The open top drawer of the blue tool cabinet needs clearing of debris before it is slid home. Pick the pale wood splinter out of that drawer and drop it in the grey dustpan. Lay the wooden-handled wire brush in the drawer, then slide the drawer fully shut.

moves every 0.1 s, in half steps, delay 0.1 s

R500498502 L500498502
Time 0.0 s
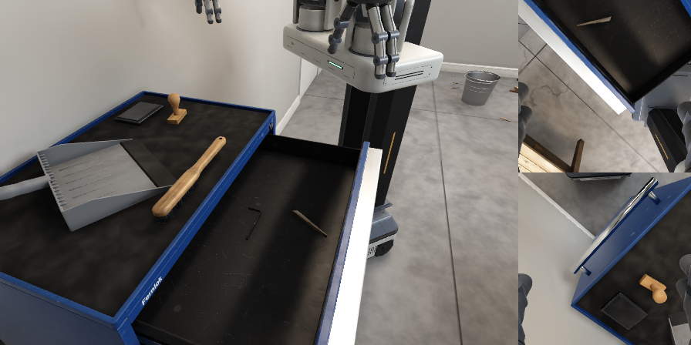C536 R463547503500600500541500409126t500425646i512574647m488574647e479495519 L544547398500600499459500591126t500575645i512426647m488426647e552496421

hold
hold
hold
L502496502
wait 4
L500502502500502500500t500499500i500501500m500501500
L494522497500512500500t500491500i500509500m500509500
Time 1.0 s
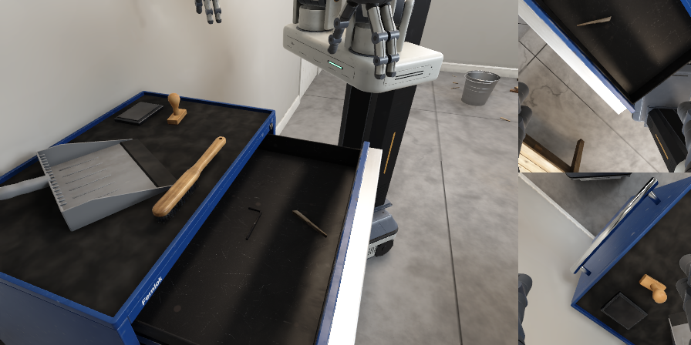C536 R463547503500600500541500409126t500425646i512574647m488574647e479495519 L544547398500600499459500591126t500575645i512426647m488426647e552496421

L485546491500526500500t500488500i500512500m500512500
L475576484500542500500t500489500i500511500m500511500
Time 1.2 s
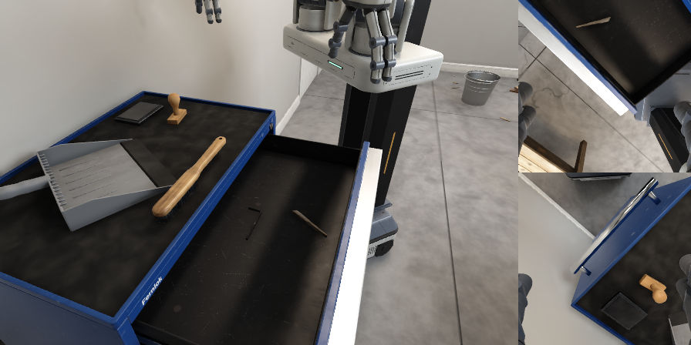C536 R463547503500600500541500409126t500425646i512574647m488574647e479495519 L543550398500600499463500593121t500569646i512432647m488432647e552497420

L468596481500552500500t500492500i500511500m500511500
L464606477500556500500t500494500i500511500m500511500
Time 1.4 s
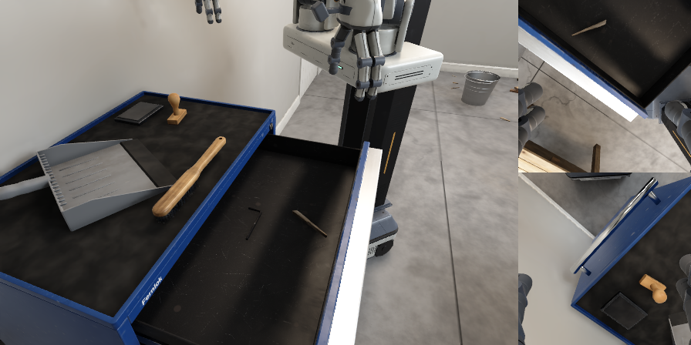C536 R463547503500600500541500409126t500425646i512574647m488574647e479495519 L540561395500600500483500599104t500561646i512441647m488441647e549508418

L464606477498558500500t500494500i500511500m500511500
L466606477498558500500t500494500i500511500m500511500
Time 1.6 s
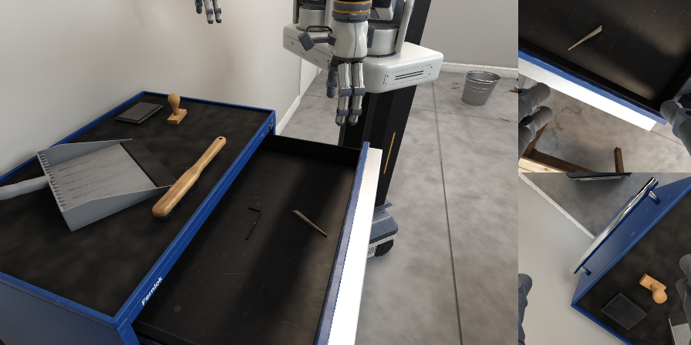C536 R463547503500600500541500409126t500425646i512574647m488574647e479495519 L536572393500600500504500600093t500558646i512448647m488448647e545517416

L466606479500558500500t500493500i500511496m500511496
L466608479500558500500t500492499i500511491m500511491
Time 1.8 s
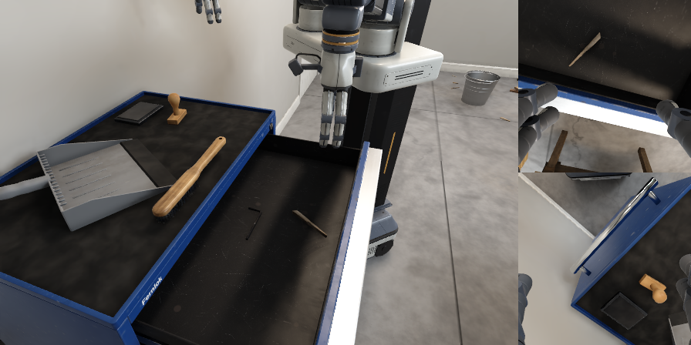C536 R463547503500600500541500409126t500425646i512574647m488574647e479495519 L533581391500600500519500598085t500555646i512453647m488453647e544521415

L468608479500558500500t500492500i500513485m500513485
L472608480500558500500t500491496i500512488m500512488
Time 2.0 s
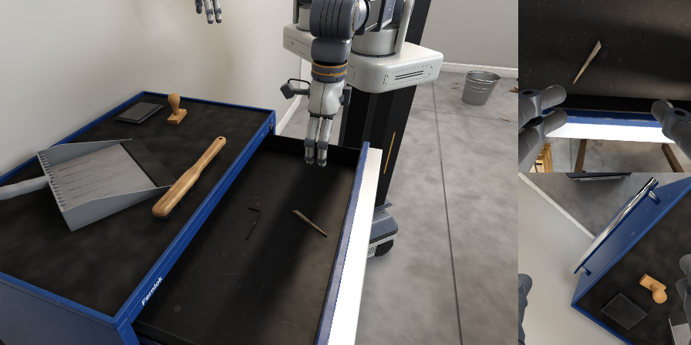C536 R463547503500600500541500409126t500425646i512574647m488574647e479495519 L530592389500600500538500592071t500550646i512461641m488461641e541531412

L474606482500558502500t500491493i500511493m500511493
L479594486498552502500t500491489i500510497m500510497
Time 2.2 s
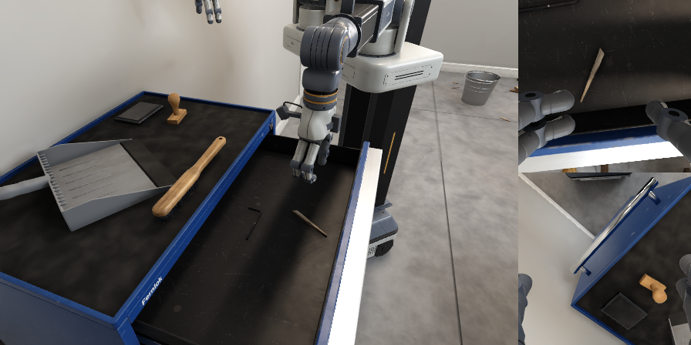C536 R463547503500600500541500409126t500425646i512574647m488574647e479495519 L526606386500600501560499580054t500542642i512471632m488471632e537545409

L485578491498542502500t500488487i500506499m500506499
L492556497500530500500t500490491i500506500m500506500
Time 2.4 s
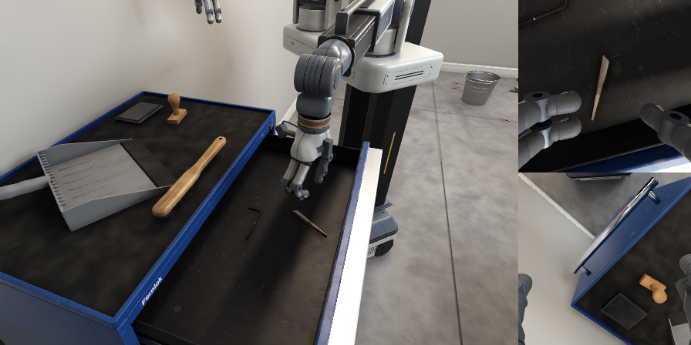C536 R463547503500600500541500409126t500425646i512574647m488574647e479495519 L525613385500600500570500571045t500537637i512475631m488475631e536549408

L498538500500520500500t500492495i500504500m500504500
L500520500498512500500t500494499
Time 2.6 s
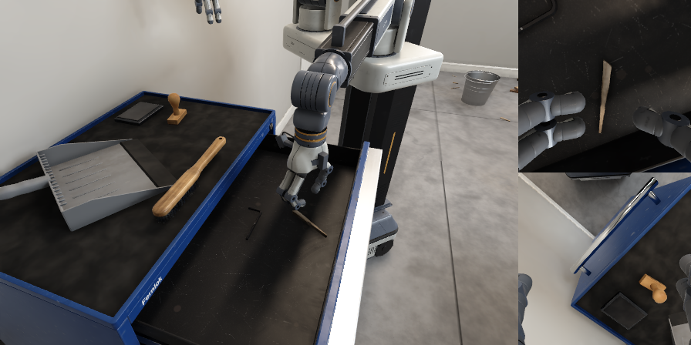C536 R463547503500600500541500409126t500425646i512574647m488574647e479495519 L524620384500600501577500563034t500529630i512479631m488479631e535556407

Lt500495500
L502496502500500500500t500496500
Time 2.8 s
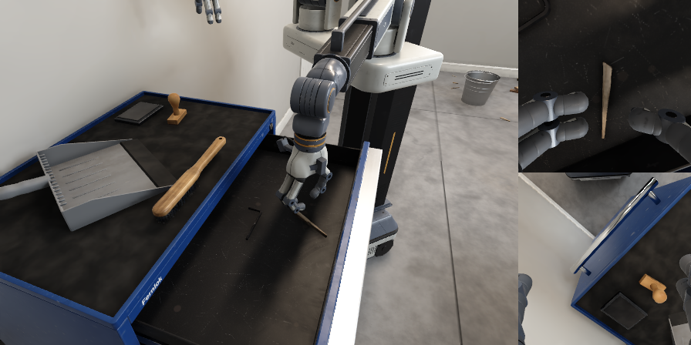C536 R463547503500600500541500409126t500425646i512574647m488574647e479495519 L524621384500600500579500561029t500526630i512480631m488480631e535557407

Lt500496499i500502499m500502499
L500496502t500497500i500501500m500501500
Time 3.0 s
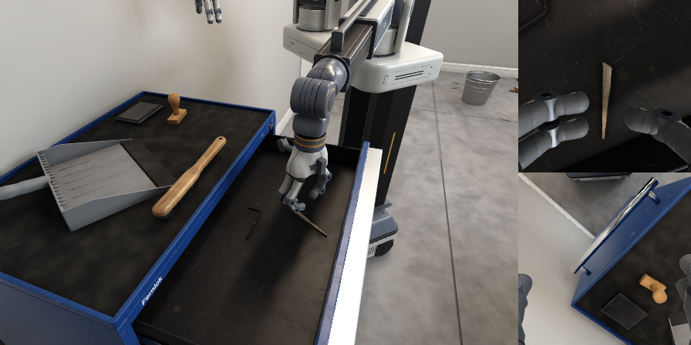C536 R463547503500600500541500409126t500425646i512574647m488574647e479495519 L524621384500600500579500562028t500524630i512480631m488480631e535557407

L502508502t500498499i500502499m500502499
L506526497t500496498i500503499m500503499
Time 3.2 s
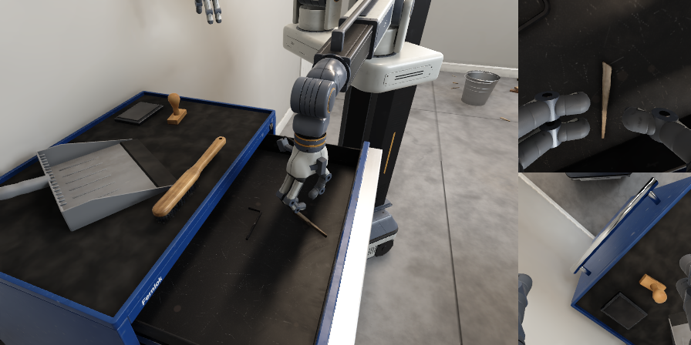C536 R463547503500600500541500409126t500425646i512574647m488574647e479495519 L524621384500600500579500562024t500522629i512481630m488481630e535557407

L510540495t500499500i500499500m500499500
L508546495
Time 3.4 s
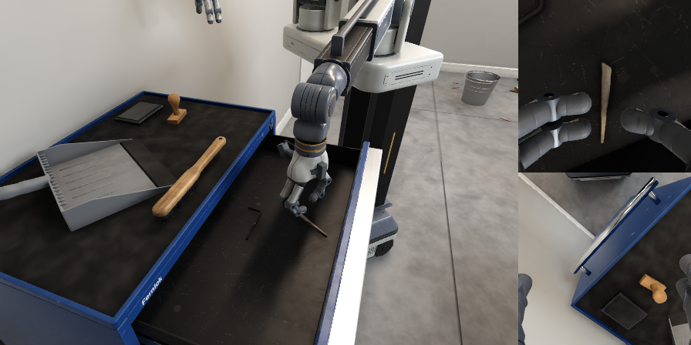C536 R463547503500600500541500409126t500425646i512574647m488574647e479495519 L525625384500600500579500562021t500520628i512482630m488482630e535561406

L506544499i500498501m500498501
L504534500
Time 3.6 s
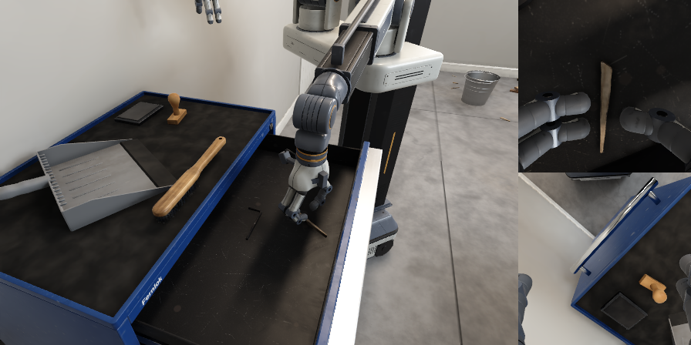C536 R463547503500600500541500409126t500425646i512574647m488574647e479495519 L525630383500600500578500562024t500521629i512481630m488481630e536565406

L502522502
L500512502
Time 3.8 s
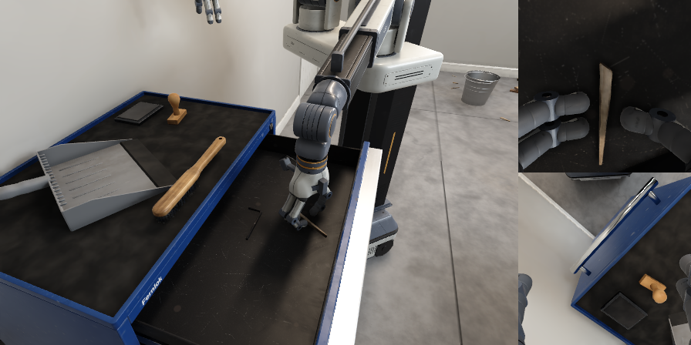C536 R463547503500600500541500409126t500425646i512574647m488574647e479495519 L526633383500600500579500562024t500521629i512480631m488480631e536566406

L500506502
hold
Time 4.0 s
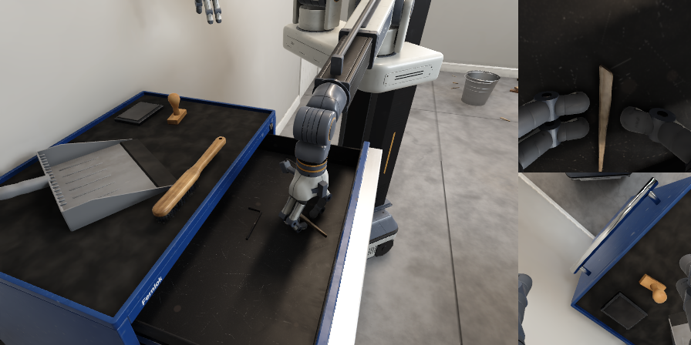C536 R463547503500600500541500409126t500425646i512574647m488574647e479495519 L525634383500600500579500562024t500521629i512480631m488480631e536568406

hold
Lt500495500i500504500m500504500
Lt500494500i500505500m500505500
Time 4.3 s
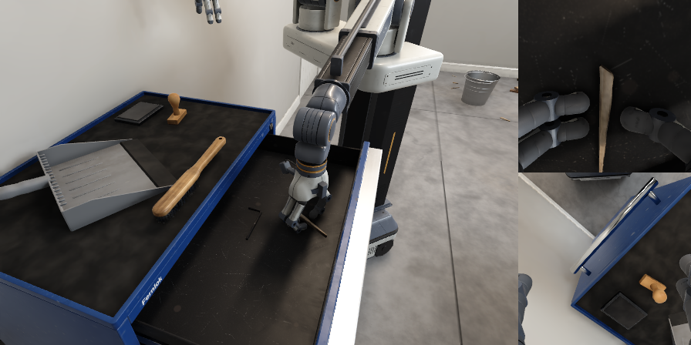C536 R463547503500600500541500409126t500425646i512574647m488574647e479495519 L525634383500600500579500562024t500521629i512480631m488480631e536568406

Li500505500m500505500
Lt500497500i500505500m500505500
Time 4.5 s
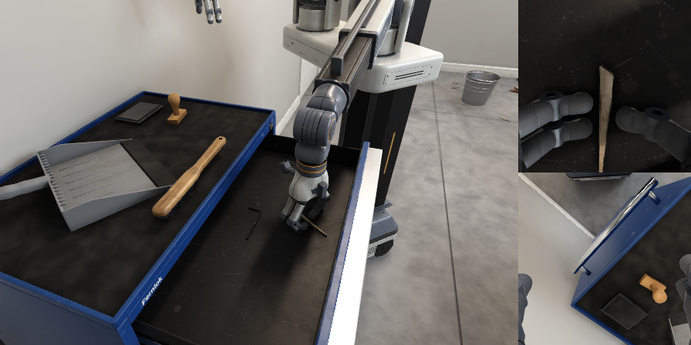C536 R463547503500600500541500409126t500425646i512574647m488574647e479495519 L525634383500600500579500562015t500516629i512484630m488484630e536568406

Lt500498500i500505500m500505500
Lt500497500i500505500m500505500
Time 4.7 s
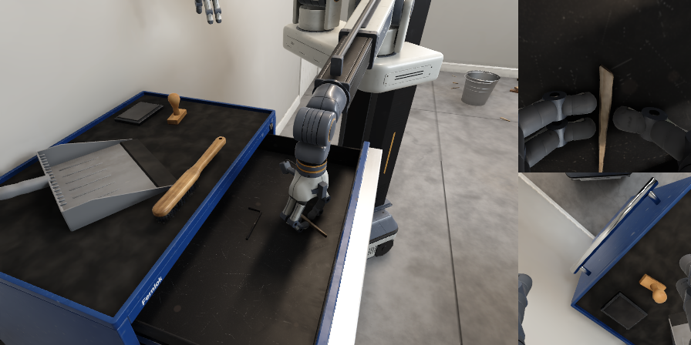C536 R463547503500600500541500409126t500425646i512574647m488574647e479495519 L525634383500600500579500562012t500515629i512486630m488486630e536568406

Lt500497500i500505500m500505500
Lt500496500i500505500m500505500
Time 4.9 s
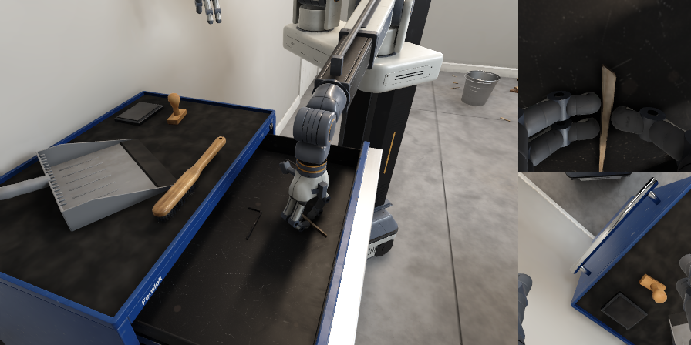C536 R463547503500600500541500409126t500425646i512574647m488574647e479495519 L525634383500600500579500562007t500513630i512490631m488490631e536568406

Lt500501500i500501500m500500499
L500500502t500499498i500501499m500501499
Lt500496497i500502498m500502498
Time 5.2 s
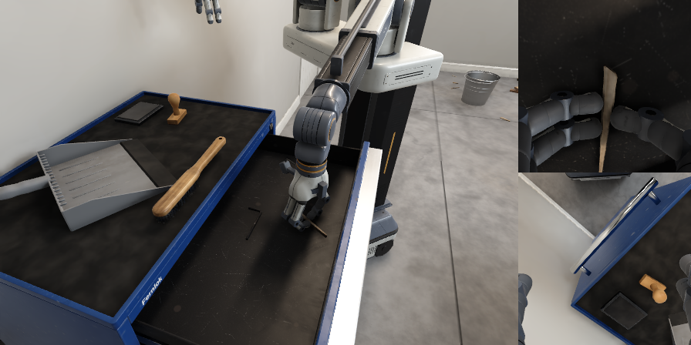C536 R463547503500600500541500409126t500425646i512574647m488574647e479495519 L525634383500600500579500562006t500513630i512491631m488491631e536568406

Lt500495497i500503498m500503498
hold
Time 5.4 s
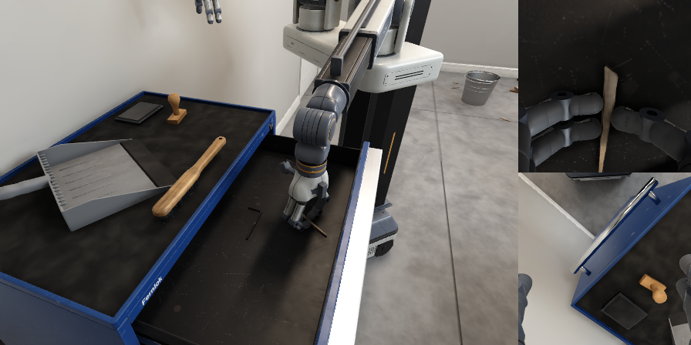C536 R463547503500600500541500409126t500425646i512574647m488574647e479495519 L525634383500600500579500562005t500513629i512491630m488490630e536568406

Lt500496498i500504498m500504498
Lm500504499
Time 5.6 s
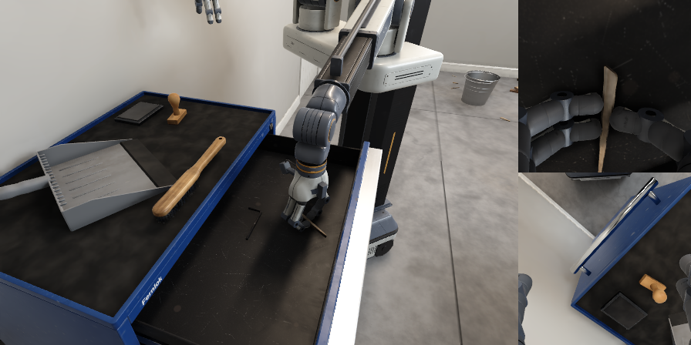C536 R463547503500600500541500409126t500425646i512574647m488574647e479495519 L525635383500600500579500562005t500513629i512491630m488491630e536568406

hold
hold
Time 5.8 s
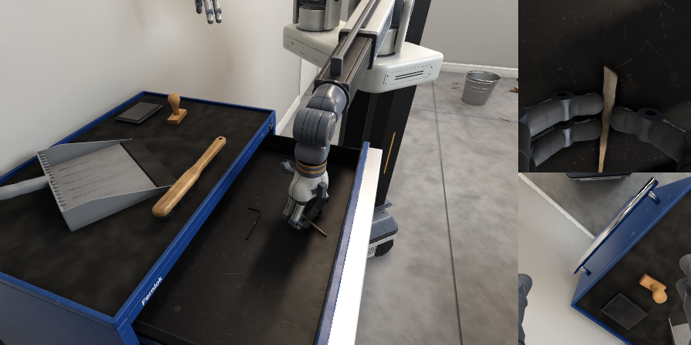C536 R463547503500600500541500409126t500425646i512574647m488574647e479495519 L525635383500600500579500562005t500513629i512491630m488491630e536568406

L502488502498502502500
L500474502
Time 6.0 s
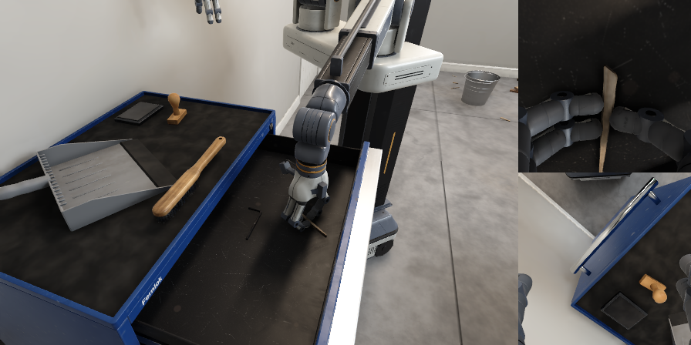C536 R463547503500600500541500409126t500425646i512574647m488574647e479495519 L525635383500600500579500562005t500513629i512491630m488491630e536568406

L492454505497506506500
L482436506495512508500
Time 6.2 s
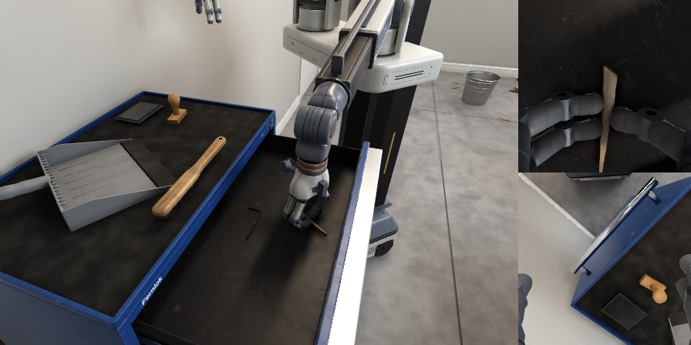C536 R463547503500600500541500409126t500425646i512574647m488574647e479495519 L525632383499600499579501561005t500513629i512491630m488491630e537565407

L465420511491516511500
L445410513487518513500
